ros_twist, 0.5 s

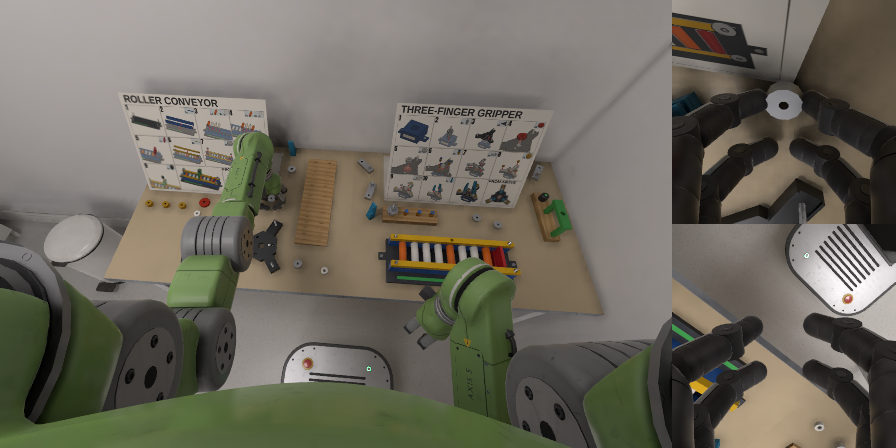R 217 -180 161, 0 0 -100, -70 72 0, 26, tips 18 -21 146, 18 21 147, -18 21 146, -18 -21 146. L 580 252 18, 2 3 -100, 14 -99 -3, 20, tips 19 17 146, 18 -18 146, -18 -11 145, -18 12 145. Base. Camera 96 5 809, 47 4 -88, 8 -100 0

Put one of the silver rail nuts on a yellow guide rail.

right_twist: {linear: {x: 0.000, y: 0.000, z: 0.000}, angular: {x: 0.00, y: 0.00, z: 0.00}}
right_gripper: {position: 0.026}
right_thumb: {thumb_x: 0.000, thumb_y: 0.000, thumb_z: 0.000}
right_index: {index_x: 0.000, index_y: 0.000, index_z: 0.000}
right_middle: {middle_x: 0.000, middle_y: 0.000, middle_z: 0.000}
right_ring: {ring_x: 0.000, ring_y: 0.000, ring_z: 0.000}
left_twist: {linear: {x: -0.005, y: -0.010, z: 0.056}, angular: {x: 0.00, y: 0.00, z: -0.08}}
left_gripper: {position: 0.003}
left_thumb: {thumb_x: 0.000, thumb_y: -0.017, thumb_z: -0.008}
left_index: {index_x: 0.000, index_y: 0.025, index_z: -0.013}
left_middle: {middle_x: 0.000, middle_y: 0.024, middle_z: -0.011}
left_ring: {ring_x: 0.000, ring_y: -0.025, ring_z: -0.010}
cmd_vel: {linear: {x: 0.000, y: 0.000}, angular: {z: 0.000}}
